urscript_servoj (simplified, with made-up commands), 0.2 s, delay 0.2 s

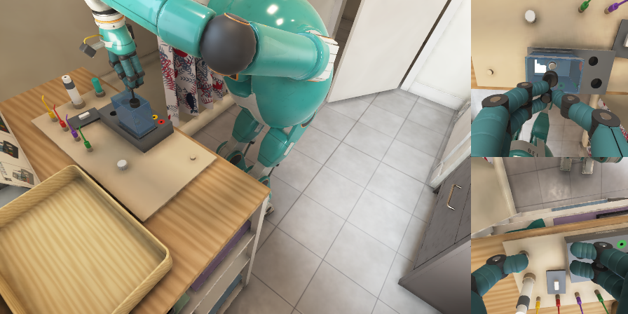R joints 114 83 -60 120 112 -101 -30, 416 -226 1004, 0 0 -100, -11 99 0, 44, tips 0 -32 129, 12 30 130, -12 30 131. L joints 136 40 -77 85 -67 97 -2, 477 -18 1040, 0 0 -100, 21 -98 0, 2, tips 0 10 144, 12 -9 146, -12 -10 146. Torso joints 388. Base. Camera 646 604 1451, -43 -49 -76, -78 62 4
right: servoj([1.9885, 1.4444, -1.0483, 2.0918, 1.9521, -1.7631, -0.5154])
right: rq_move(166)
right: set_thumb([0.000, -0.032, 0.129])
right: set_index([0.012, 0.030, 0.130])
right: set_middle([-0.012, 0.030, 0.131])
left: servoj([2.3784, 0.7040, -1.3508, 1.4816, -1.1699, 1.6877, -0.0276])
left: rq_move(250)
left: set_thumb([0.000, 0.010, 0.144])
left: set_index([0.012, -0.009, 0.146])
left: set_middle([-0.012, -0.010, 0.146])
set_torso([0.388])
set_base([0.000, 0.000, 0.0000])

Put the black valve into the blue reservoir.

right: set_thumb([0.000, -0.031, 0.129])
right: set_middle([-0.012, 0.030, 0.130])
left: servoj([2.3604, 0.7104, -1.3544, 1.5035, -1.1813, 1.6696, -0.0185])
left: rq_move(255)
left: set_thumb([0.000, 0.003, 0.141])
left: set_index([0.012, -0.005, 0.144])
left: set_middle([-0.012, -0.004, 0.144])
set_base([0.000, 0.000, 0.0001])
